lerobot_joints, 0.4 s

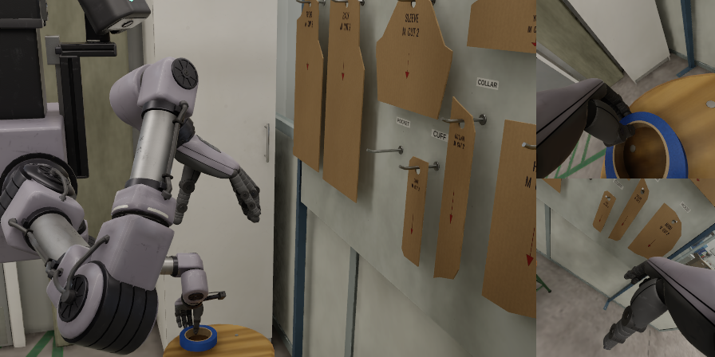R joints 56 73 130 -90 115 -137, 313 -324 1280, 0 0 -100, 100 0 0, 96, tips 15 -12 123, 26 105 124, 5 106 125, -16 106 122, -40 102 103. L joints 3 15 77 158 81 -86, 397 394 649, 1 0 -100, 1 -100 0, 10, tips 15 -34 124, 21 -58 125, 5 -59 125, -11 -53 122, -30 -54 109. Torso joints 468. Base. Camera 133 -1184 1597, 29 92 -28, 96 -30 1
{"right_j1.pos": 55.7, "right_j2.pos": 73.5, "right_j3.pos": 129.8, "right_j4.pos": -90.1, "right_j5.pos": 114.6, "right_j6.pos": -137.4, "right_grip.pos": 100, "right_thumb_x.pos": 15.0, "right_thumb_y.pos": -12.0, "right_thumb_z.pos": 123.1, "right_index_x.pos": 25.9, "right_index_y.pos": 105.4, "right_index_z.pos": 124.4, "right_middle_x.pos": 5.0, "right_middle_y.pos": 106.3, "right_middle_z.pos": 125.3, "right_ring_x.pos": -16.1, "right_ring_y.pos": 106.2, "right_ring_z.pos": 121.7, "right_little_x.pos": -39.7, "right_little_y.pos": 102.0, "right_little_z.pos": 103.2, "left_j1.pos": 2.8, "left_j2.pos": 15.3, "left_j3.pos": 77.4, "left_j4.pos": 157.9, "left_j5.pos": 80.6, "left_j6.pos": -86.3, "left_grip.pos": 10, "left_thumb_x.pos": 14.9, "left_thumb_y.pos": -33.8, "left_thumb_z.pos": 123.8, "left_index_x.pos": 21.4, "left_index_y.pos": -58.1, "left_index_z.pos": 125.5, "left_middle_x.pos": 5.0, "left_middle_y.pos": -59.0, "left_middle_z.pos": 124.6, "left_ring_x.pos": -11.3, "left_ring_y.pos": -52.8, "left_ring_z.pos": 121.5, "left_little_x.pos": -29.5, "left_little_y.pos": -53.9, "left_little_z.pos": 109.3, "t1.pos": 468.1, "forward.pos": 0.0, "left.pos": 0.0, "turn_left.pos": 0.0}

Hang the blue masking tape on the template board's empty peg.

{"right_j1.pos": 55.7, "right_j2.pos": 73.4, "right_j3.pos": 129.8, "right_j4.pos": -90.2, "right_j5.pos": 114.7, "right_j6.pos": -137.5, "right_grip.pos": 100, "right_thumb_x.pos": 15.0, "right_thumb_y.pos": -12.0, "right_thumb_z.pos": 123.1, "right_index_x.pos": 25.9, "right_index_y.pos": 105.4, "right_index_z.pos": 124.4, "right_middle_x.pos": 5.0, "right_middle_y.pos": 106.3, "right_middle_z.pos": 125.3, "right_ring_x.pos": -16.1, "right_ring_y.pos": 106.2, "right_ring_z.pos": 121.8, "right_little_x.pos": -39.7, "right_little_y.pos": 102.0, "right_little_z.pos": 103.2, "left_j1.pos": 2.1, "left_j2.pos": 16.4, "left_j3.pos": 90.8, "left_j4.pos": 159.8, "left_j5.pos": 88.0, "left_j6.pos": -86.6, "left_grip.pos": 0, "left_thumb_x.pos": 18.1, "left_thumb_y.pos": -59.6, "left_thumb_z.pos": 112.8, "left_index_x.pos": 20.4, "left_index_y.pos": -41.3, "left_index_z.pos": 118.5, "left_middle_x.pos": 5.0, "left_middle_y.pos": -51.6, "left_middle_z.pos": 121.1, "left_ring_x.pos": -11.4, "left_ring_y.pos": -49.2, "left_ring_z.pos": 120.0, "left_little_x.pos": -29.7, "left_little_y.pos": -53.8, "left_little_z.pos": 109.3, "t1.pos": 468.1, "forward.pos": 0.0, "left.pos": 0.0, "turn_left.pos": 0.0}
